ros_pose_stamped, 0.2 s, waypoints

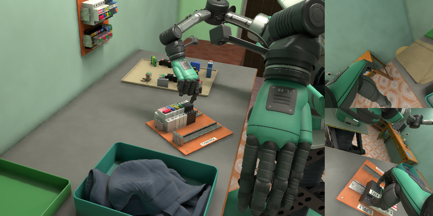R 447 -78 100, 3 1 -100, -52 86 -1, 29, tips 15 15 124, 15 74 125, 7 44 66, -10 42 58, -21 40 53. L 471 578 326, -1 1 -100, -42 -91 0, 96, tips 15 12 123, 21 -106 124, 4 -106 125, -13 -107 122, -28 -104 102. Base. Camera 641 903 628, -9 -86 -50, -100 8 4
right_pose: {position: {x: 0.4471, y: -0.0779, z: 0.1000}, orientation: {x: -0.269, y: 0.963, z: 0.000, w: 0.014}}
right_gripper: {position: 0.0288}
right_thumb: {thumb_x: 0.0150, thumb_y: 0.0153, thumb_z: 0.1245}
right_index: {index_x: 0.0148, index_y: 0.0739, index_z: 0.1255}
right_middle: {middle_x: 0.0066, middle_y: 0.0443, middle_z: 0.0655}
right_ring: {ring_x: -0.0097, ring_y: 0.0416, ring_z: 0.0584}
right_little: {little_x: -0.0213, little_y: 0.0405, little_z: 0.0534}
left_pose: {position: {x: 0.4711, y: 0.5780, z: 0.3258}, orientation: {x: -0.977, y: 0.215, z: 0.004, w: 0.003}}
left_gripper: {position: 0.0960}
left_thumb: {thumb_x: 0.0151, thumb_y: 0.0120, thumb_z: 0.1231}
left_index: {index_x: 0.0211, index_y: -0.1057, index_z: 0.1242}
left_middle: {middle_x: 0.0040, middle_y: -0.1062, middle_z: 0.1253}
left_ring: {ring_x: -0.0125, ring_y: -0.1069, ring_z: 0.1216}
left_little: {little_x: -0.0281, little_y: -0.1044, little_z: 0.1022}
base: {forward: 0.0000, left: 0.0000, turn_left: 0.000}

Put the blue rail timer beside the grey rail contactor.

right_pose: {position: {x: 0.4283, y: -0.1194, z: 0.1136}, orientation: {x: -0.226, y: 0.974, z: 0.000, w: 0.014}}
right_gripper: {position: 0.0389}
right_thumb: {thumb_x: 0.0151, thumb_y: 0.0093, thumb_z: 0.1245}
right_index: {index_x: 0.0148, index_y: 0.0839, index_z: 0.1255}
right_middle: {middle_x: 0.0066, middle_y: 0.0443, middle_z: 0.0715}
right_ring: {ring_x: -0.0097, ring_y: 0.0406, ring_z: 0.0634}
right_little: {little_x: -0.0213, little_y: 0.0385, little_z: 0.0564}
left_pose: {position: {x: 0.4706, y: 0.5771, z: 0.3265}, orientation: {x: -0.977, y: 0.215, z: 0.004, w: 0.004}}
